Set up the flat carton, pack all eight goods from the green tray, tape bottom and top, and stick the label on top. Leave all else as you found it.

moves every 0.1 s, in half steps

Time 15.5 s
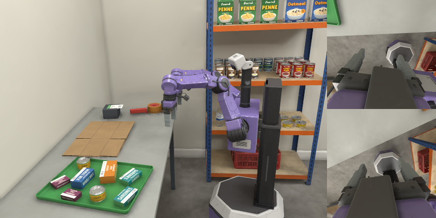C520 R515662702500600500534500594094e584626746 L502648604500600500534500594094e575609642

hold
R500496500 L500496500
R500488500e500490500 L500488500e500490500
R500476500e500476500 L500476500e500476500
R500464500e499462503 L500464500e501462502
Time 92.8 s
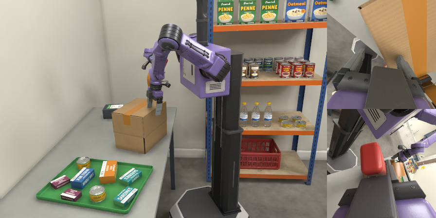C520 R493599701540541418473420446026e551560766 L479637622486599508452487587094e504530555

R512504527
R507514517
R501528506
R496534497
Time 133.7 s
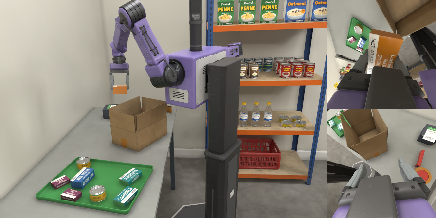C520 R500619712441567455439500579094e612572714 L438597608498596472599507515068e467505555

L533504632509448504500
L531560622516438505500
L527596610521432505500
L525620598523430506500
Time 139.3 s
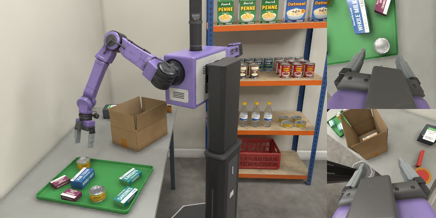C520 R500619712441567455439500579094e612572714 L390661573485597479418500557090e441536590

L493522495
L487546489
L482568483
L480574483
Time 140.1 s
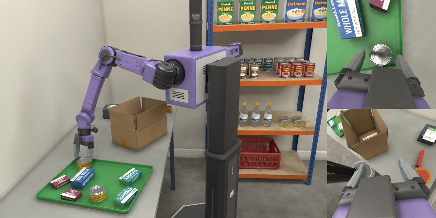C520 R500619712441567455439500579094e612572714 L386681570486597479418500557090e433553590

L501538502
L500526500
hold
hold
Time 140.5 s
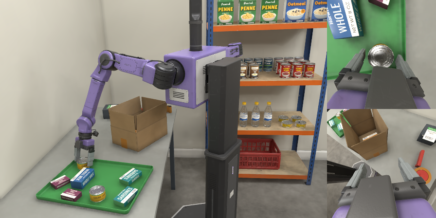C520 R500619712441567455439500579094e612572714 L386686570485597479418500557090e432558590

L500500500
L500500500500500500472
hold
hold
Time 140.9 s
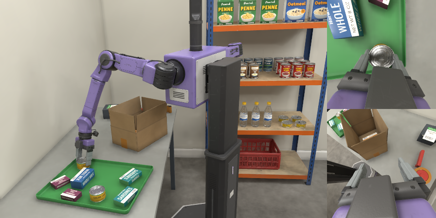C520 R500619712441567455439500579094e612572714 L386686570485597479418500557065e432558590

hold
L500498500
L500488500500500500496
L500474500
L500452500
L500438500
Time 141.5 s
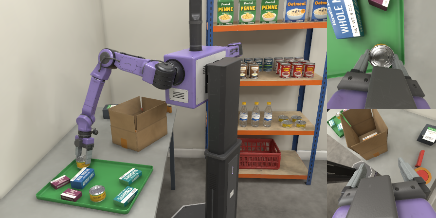C520 R500619712441567455439500579094e612572714 L386682570485597479418500557065e432555590

L502448499
L502470499
L500490500
hold
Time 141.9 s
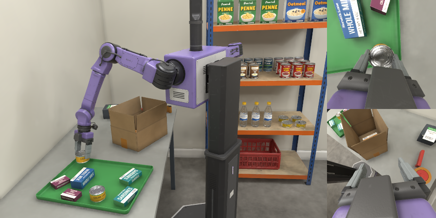C520 R500619712441567455439500579094e612572714 L386676570485597479418500557065e434549589

hold
Le497498495
Le493496483
Le490492473
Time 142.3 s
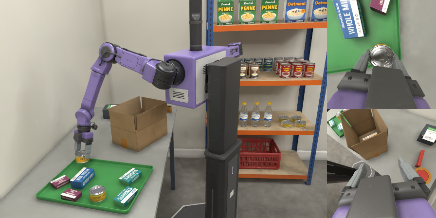C520 R500619712441567455439500579094e612572714 L386676570485597479418500557065e434549589

Le488490465
Le487492462
Le487490459
Le487494459
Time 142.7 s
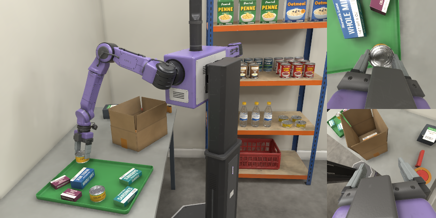C520 R500619712441567455439500579094e612572714 L386676570485597479418500557065e431547582

Le486494453
Le485498451
L503496501e488494447
L525468516500498504500e511464483
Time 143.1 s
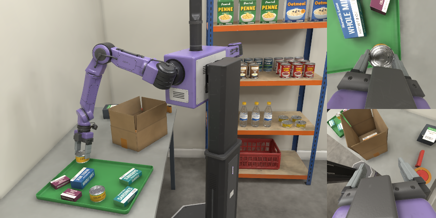C520 R500619712441567455439500579094e612572714 L386676570485597479418500557065e429547574

L556428534499496507500
L581392550499494512500
L594378554497494511500
L599376554497492511500
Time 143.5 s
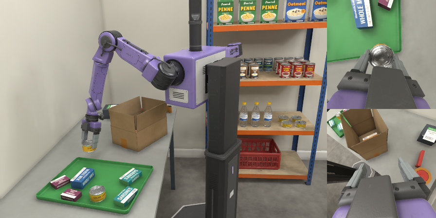C520 R500619712441567455439500579094e612572714 L397661577480596479417495555065e440531582

L596378553498492510500
L595380551498492510500e629400513
L594382554498494510500e632408493
L597386559498494508500e630420476
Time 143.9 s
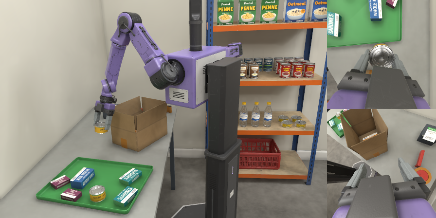C520 R500619712441567455439500579094e612572714 L413641586475594477415490552065e462514586

L600392569499496507500e624434464
L600404583499498503500e605452458
L599420597501504497500
L592454614500510487500
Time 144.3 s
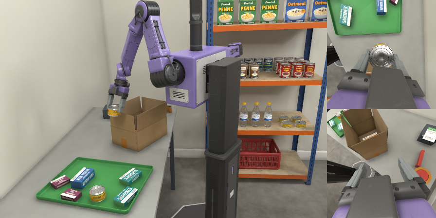C520 R500619712441567455439500579094e612572714 L430624599472593476415487551065e482504580

L584492630502514478500
L569542626500516475500e453532557
L554586611501516477500e437552586
L534626573502512483500e439570603
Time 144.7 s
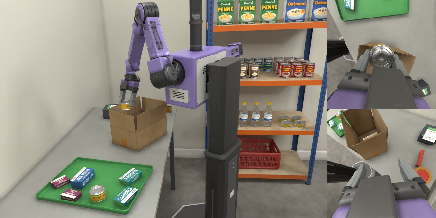C520 R500619712441567455439500579094e612572714 L443627619481596477418497558065e478508587

L518650538e452584609
L506662511e448598602
L503664501e442610592
L501664497e441622581
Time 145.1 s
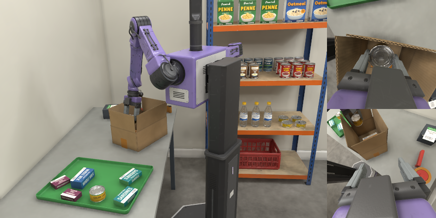C520 R500619712441567455439500579094e612572714 L445653624484596479420500560065e469523605

L501664497e453630574
L502640499e467616558
L504606500e481594542
L503570501
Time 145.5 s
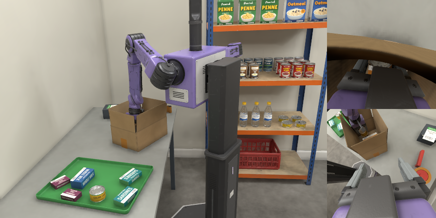C520 R500619712441567455439500579094e612572714 L445678624484597479420500560065e462543615

L502546499
L502528499
L500518500500500500510
L500510500500500500509e493508499
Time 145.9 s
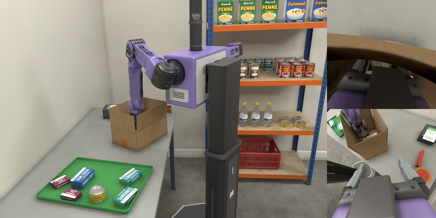C520 R500619712441567455439500579094e612572714 L445684623484597479420500560068e462549618

hold
hold
hold
hold
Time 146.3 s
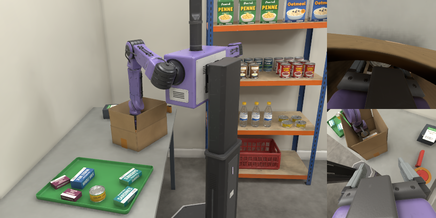C520 R500619712441567455439500579094e612572714 L445685624484597479420500560074e461550617

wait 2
L500444500
L501386502
L501340502e501364420
L504330500e500366402
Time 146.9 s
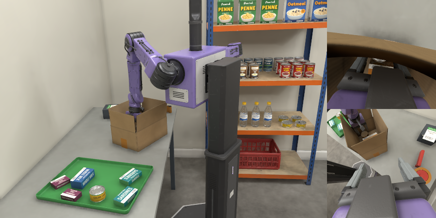C520 R500619712441567455439500579094e612572714 L445670624484597480420499560074e462537611

L503330501e517374396
L500330500499502498500e540384400
L496340497498514496500e544400395
L493354490498528492500
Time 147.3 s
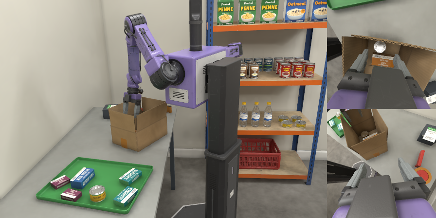C520 R500619712441567455439500579094e612572714 L445641624484597480421499562074e466516594

L483396480499548489500
L475438470499562485508e454480391
L469472467499572485500e433502400
L466484466500576482500
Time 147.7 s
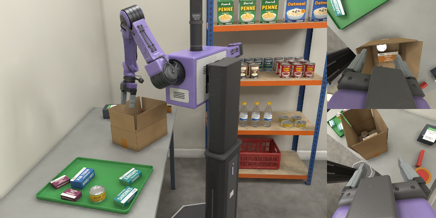C520 R500619712441567455439500579094e612572714 L442627620485598485445505584082e461510575

L467488468501576484500
L469488467501576484500
L472488468501574484500e449534405
L471488466499574485500e451542404
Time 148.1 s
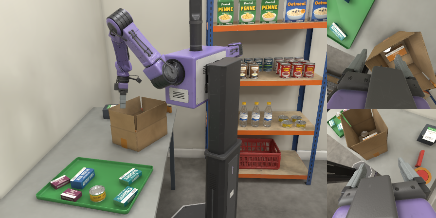C520 R500619712441567455439500579094e612572714 L436625615490599491488507599082e451514558

L468490465501574484500e456548404
L464490462501576486500e462552407
L461492457501576486500e468558406
L457496453502576487500e474564408
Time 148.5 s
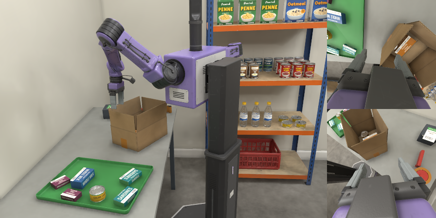C520 R500619712441567455439500579094e612572714 L430623608496600495533506594082e444523541

L450502445502576487500e480572407
L440506439505576488500e486578405
L430512428507576487500e492588404
L421518420508574489500e499596408
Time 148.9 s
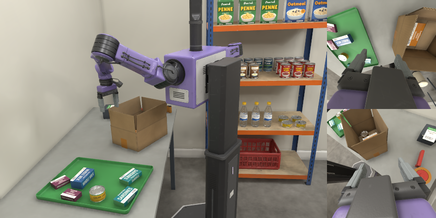C520 R500619712441567455439500579094e612572714 L421624599502600499571499570082e441536525

L409528405511574490500e507608410
L402536396512574493500e513630414
L401548385512572493500e520654422
L406558378510568497500e524650435
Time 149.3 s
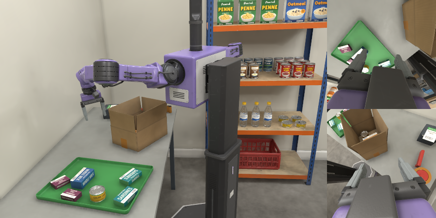C520 R500619712441567455439500579094e612572714 L407628584508600504592491538082e442558509

L421572368504564500500e536636449
L440582362500560504500e546622460
L467592361494556510500
L489600363488552515500
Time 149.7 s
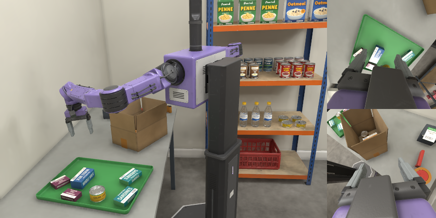C520 R500619712441567455439500579094e612572714 L393643559510599503599491496082e450581501

L506602370485546519500
L514596382484540517500
L513570414487528514500e574572490
L507540449
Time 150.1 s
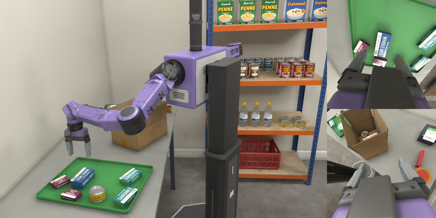C520 R500619712441567455439500579094e612572714 L395659539500600495596498472082e465600497

L501514481496506505500
L497502495
hold
hold
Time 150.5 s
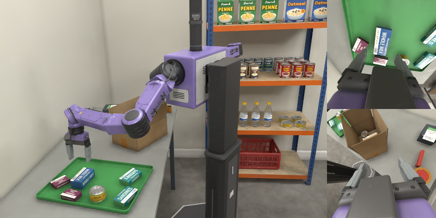C520 R500619712441567455439500579094e612572714 L395661537498600493595500470082e468602497

hold
L500524500
L500550500e502516508
L500572500e504524512
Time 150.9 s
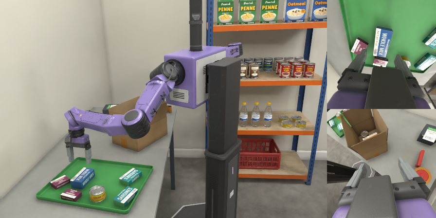C520 R500619712441567455439500579094e612572714 L395666537498600493595500470082e467603497

L499576498e503526514
L499578498e503526514
L500576500e501526515
L503568501e501526515
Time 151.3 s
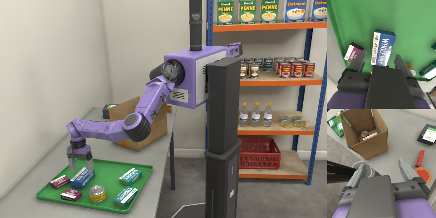C520 R500619712441567455439500579094e612572714 L395679536498600493595499470082e468607500

L500556500e502522512
L500540500
L500526500
L500512500
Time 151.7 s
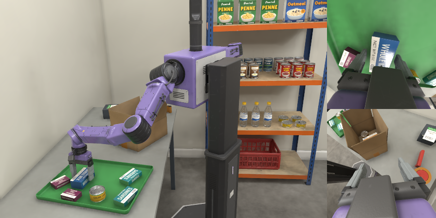C520 R500619712441567455439500579094e612572714 L395686536498600493595500470082e467610502

hold
hold
L500500500500500500472
hold
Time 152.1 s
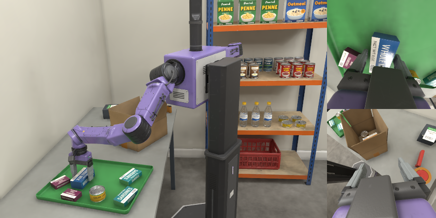C520 R500619712441567455439500579094e612572714 L395686536498600493595500470061e467610502

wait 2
L500498500
L500488500500500500496
L500474500
L500450500e502482487
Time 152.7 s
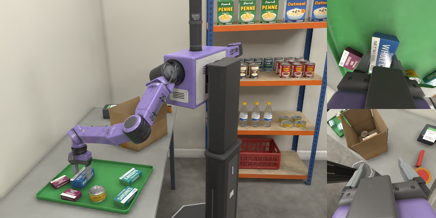C520 R500619712441567455439500579094e612572714 L394685536498600493595500470057e467610502

L500436500e504480486
L500446500
L500470500
hold
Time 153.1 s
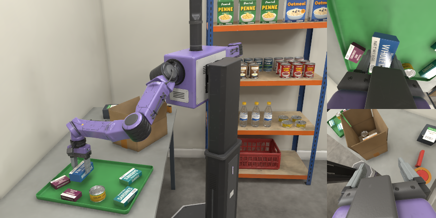C520 R500619712441567455439500579094e612572714 L395677536498600493595500470057e468607500

L500498500
hold
L501490506
L505454536499490503500
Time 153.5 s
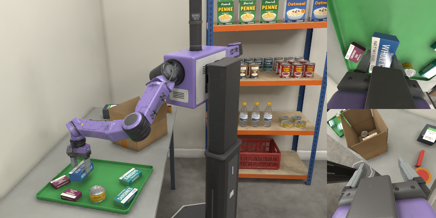C520 R500619712441567455439500579094e612572714 L394677536498600493595500470057e468607500

L508412570499478503500e469464494
L511378598498468505500e451444497
L514366608498466505500e436428502
L512364609498466505500e420388506
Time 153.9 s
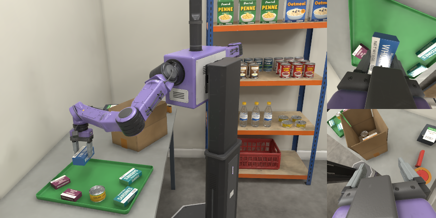C520 R500619712441567455439500579094e612572714 L396660550496600492599502484057e461599499

L515366610499466503500e410362518
L515368610499464503500
L520370614499464503500
L529378618500462504500
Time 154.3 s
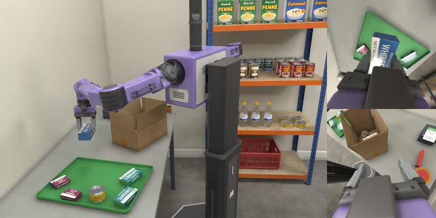C520 R500619712441567455439500579094e612572714 L399638568496599490600505505057e446573504

L540388626500462504500e447336587
L553406635501460502500e459356601
L565424640501460502500e466372615
L576446643502460499500
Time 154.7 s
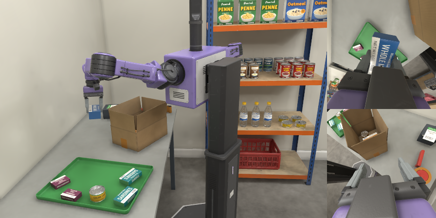C520 R500619712441567455439500579094e612572714 L407621590496599488596507527057e438547520

L586466645504462498500
L596486644505462497500
L602500641506464499500
L607512638505464497500e505454638
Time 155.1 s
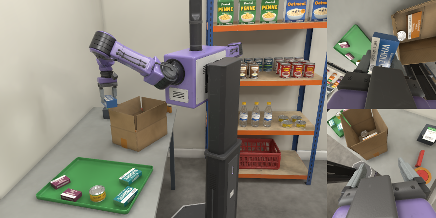C520 R500619712441567455439500579094e612572714 L422617614499599489588506548057e436531543

L609518637505466497500e509470638
L609520637505466497500e515482639
L609520637505466497500e524488639
L606520636507466496500e532496637
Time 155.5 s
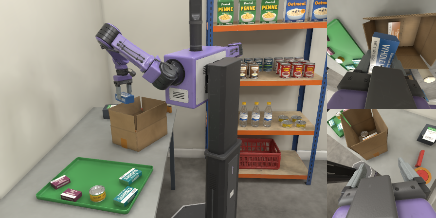C520 R500619712441567455439500579094e612572714 L440621637502600491576504565057e439527567

L605526634507466496500e539506633
L597548623505470497500e539522629
L586578606505474497500e535540622
L556616572504482498500e520560602
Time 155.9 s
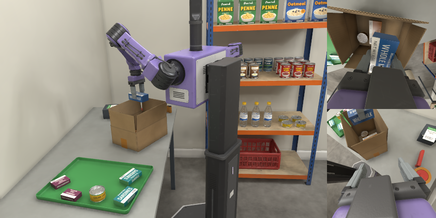C520 R500619712441567455439500579094e612572714 L457628658505600494563502577057e446530590

L530644539e506576583
L508662511e495590568
L501668502e495596559
L499670498503500501500e498606556
